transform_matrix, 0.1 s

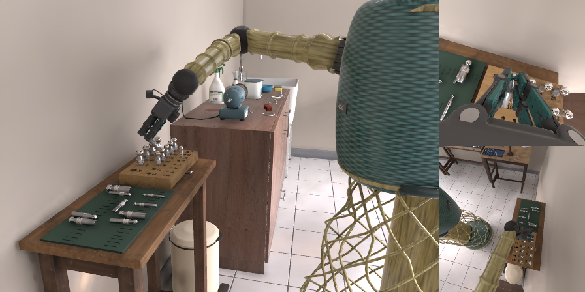R 768 -281 167, 59 -20 -78, -33 -94 -1, 15. Camera 631 941 510, -9 -95 -31, -100 9 0
matrix: 0.733 -0.332 0.594 0.768 -0.266 -0.943 -0.198 -0.281 0.626 -0.012 -0.780 0.167; gripper: 0.015

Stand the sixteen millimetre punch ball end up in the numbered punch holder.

matrix: 0.629 -0.331 0.704 0.739 -0.226 -0.944 -0.242 -0.312 0.744 -0.007 -0.668 0.168; gripper: 0.000
